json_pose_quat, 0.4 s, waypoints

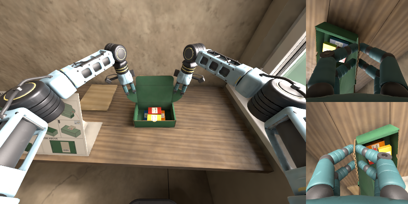R 615 -140 157, 4 13 -99, -94 35 1, 0, tips 19 -11 130, 19 4 129, -19 8 129, -19 -7 128. L 614 124 157, 4 -13 -99, 93 37 -2, 0, tips 19 9 128, 19 -4 126, -19 -8 128, -19 6 127. Base. Head 0 45. Camera 138 0 562, 70 0 -71, 0 -100 0
{"right": {"position": [0.615, -0.140, 0.157], "rotation": [0.052, -0.568, 0.820, 0.042], "gripper": 0.000, "thumb": [0.019, -0.011, 0.130], "index": [0.019, 0.004, 0.129], "middle": [-0.019, 0.008, 0.129], "ring": [-0.019, -0.007, 0.128]}, "left": {"position": [0.614, 0.124, 0.157], "rotation": [0.053, 0.561, 0.825, -0.045], "gripper": 0.000, "thumb": [0.019, 0.009, 0.128], "index": [0.019, -0.004, 0.126], "middle": [-0.019, -0.008, 0.128], "ring": [-0.019, 0.006, 0.127]}, "base": [0.000, 0.000, 0.000], "head": [0.001, 0.787]}

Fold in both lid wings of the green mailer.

{"right": {"position": [0.597, -0.130, 0.158], "rotation": [0.075, -0.324, 0.943, 0.020], "thumb": [0.019, 0.009, 0.120], "index": [0.019, -0.021, 0.112], "middle": [-0.019, -0.016, 0.115], "ring": [-0.019, 0.014, 0.116]}, "left": {"position": [0.596, 0.113, 0.157], "rotation": [0.071, 0.317, 0.945, -0.021], "thumb": [0.019, -0.004, 0.121], "index": [0.019, 0.012, 0.116], "middle": [-0.019, 0.014, 0.114], "ring": [-0.019, -0.014, 0.116]}}
